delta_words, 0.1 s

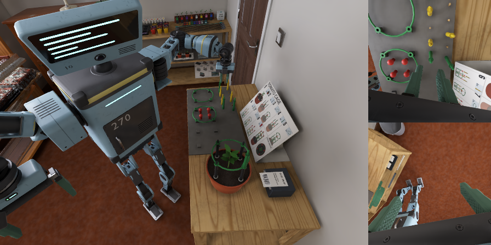R -348 414 153, 3 100 -2, -70 0 -72, 110. L 204 735 1072, 0 100 0, 97 0 -24, 26. Base. Camera 973, -6 72 69, 100 9 0

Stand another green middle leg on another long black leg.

R right 0 tipaway 0 L down 19 away 50 tipaway 0 B500500500
